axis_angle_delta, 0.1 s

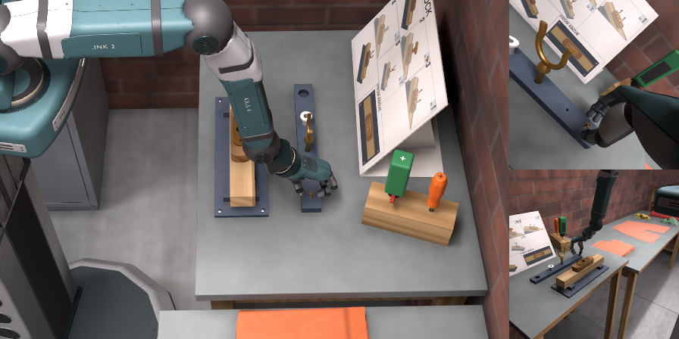R 593 149 42, 0 0 -100, 97 24 0, 24, tips 15 28 125, 24 67 126, 6 67 125. Camera 624 -888 1603, -9 56 -82, 99 15 0

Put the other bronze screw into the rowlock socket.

position: 0.0 0.0 -0.4; thumb: 0.0 0.0 0.0; index: 0.1 0.0 0.0
